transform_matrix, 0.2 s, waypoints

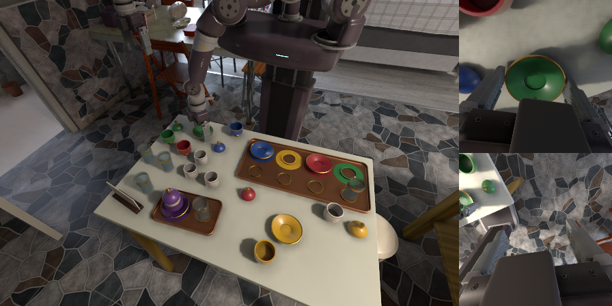R 278 -474 1098, 0 0 -100, 0 -100 0, 94. L 305 -182 821, -1 1 -100, -48 -88 0, 94. Base. Camera 794 314 1433, -54 -40 -74, -56 83 -4
right matrix: 1.000 0.000 -0.002 0.278 0.000 -1.000 0.002 -0.474 -0.002 -0.002 -1.000 1.098; gripper: 0.094
left matrix: 0.879 -0.476 -0.006 0.305 -0.476 -0.879 0.006 -0.182 -0.008 -0.003 -1.000 0.821; gripper: 0.094
base: 0.000 0.000 0.000

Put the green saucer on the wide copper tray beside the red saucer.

right matrix: 1.000 0.000 -0.003 0.278 0.000 -1.000 0.002 -0.474 -0.003 -0.002 -1.000 1.098
left matrix: 0.879 -0.476 -0.005 0.304 -0.476 -0.879 0.006 -0.182 -0.007 -0.003 -1.000 0.821
